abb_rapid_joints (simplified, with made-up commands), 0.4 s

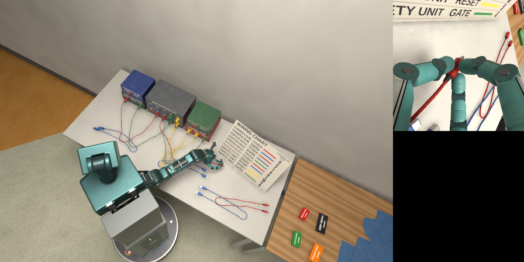R joints 94 27 75 4 -57 89, -44 -602 883, -64 -52 -57, -77 49 41, 10, tips 0 -15 152, 8 5 150, -14 8 152. Torso joints 680. Base. Camera -364 -35 2449, 34 -33 -88, -58 -81 8
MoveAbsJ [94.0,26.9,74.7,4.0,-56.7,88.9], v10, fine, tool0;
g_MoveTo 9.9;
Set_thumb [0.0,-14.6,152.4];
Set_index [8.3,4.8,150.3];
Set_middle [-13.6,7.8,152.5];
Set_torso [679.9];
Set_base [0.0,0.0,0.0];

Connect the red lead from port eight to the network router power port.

MoveAbsJ [95.4,24.6,91.0,16.4,-74.6,73.5], v200, fine, tool0;
g_MoveTo 0.0;
Set_thumb [0.0,-10.0,150.4];
Set_index [6.8,3.8,149.3];
Set_middle [-8.1,4.3,149.5];
